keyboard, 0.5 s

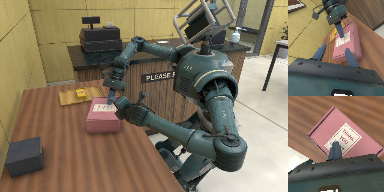R -171 509 902, -27 85 -45, -86 -1 50, 0. L -114 446 765, -52 26 81, 50 86 4, 60. Base. Camera 615, 1 46 89, 100 -2 0

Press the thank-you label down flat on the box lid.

R> d10 f19 w1
